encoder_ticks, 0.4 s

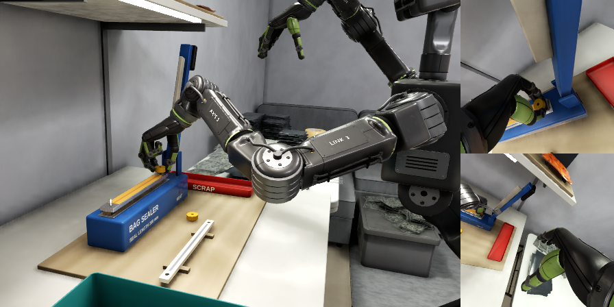R joints 138 4 -84 80 -82 99 -103, 422 72 408, 0 0 -100, 100 0 0, 96, tips 15 -12 123, 21 106 124, 4 106 125, -13 107 122, -28 104 102. L joints 63 47 -40 89 41 -89 43, 615 355 117, 1 0 -100, -94 -35 -1, 18, tips 16 -28 124, 24 -60 126, 6 -63 125, -10 -42 56, -22 -42 51. Torso joints 323. Base. Camera 38 1050 385, 46 -85 -25, -87 -48 4
3617,2094,1098,2958,1119,3171,877,96,15,-12,123,21,106,124,4,106,125,-13,107,122,-28,104,102,2762,2587,1589,3066,2518,1034,2535,18,16,-28,124,24,-60,126,6,-63,125,-10,-42,56,-22,-42,51,323,0,0,2048

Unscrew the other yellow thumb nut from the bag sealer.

3617,2094,1098,2958,1119,3171,877,96,15,-12,123,21,106,124,4,106,125,-13,107,122,-28,104,102,2759,2588,1588,3067,2517,1034,2536,29,16,-22,124,24,-66,126,6,-69,125,-10,-41,56,-21,-42,50,323,0,0,2048
